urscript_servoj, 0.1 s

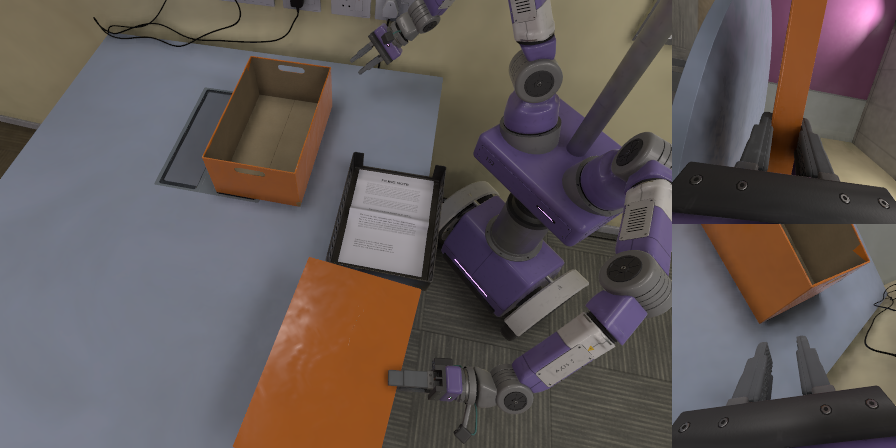R joints 37 5 -30 130 113 30 -27, 307 -551 881, 70 -33 -63, 24 -72 65, 30. L joints 30 70 20 56 -97 -46 -50, 747 222 862, 80 -60 -1, 1 0 100, 28. Torso joints 106. Camera 926 324 1769, -26 -44 -86, -84 54 -2
servoj([0.6537, 0.0809, -0.5195, 2.2621, 1.9675, 0.5222, -0.4688]) # right
rq_move(174) # right
servoj([0.5316, 1.2132, 0.3467, 0.9815, -1.6948, -0.8112, -0.8707]) # left
rq_move(180) # left
set_torso([0.106])

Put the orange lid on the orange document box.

servoj([0.6691, 0.1402, -0.5333, 2.2589, 2.0304, 0.5685, -0.5378]) # right
servoj([0.5286, 1.1204, 0.3799, 1.0986, -1.6563, -0.7710, -0.9082]) # left
rq_move(255) # left
set_torso([0.107])
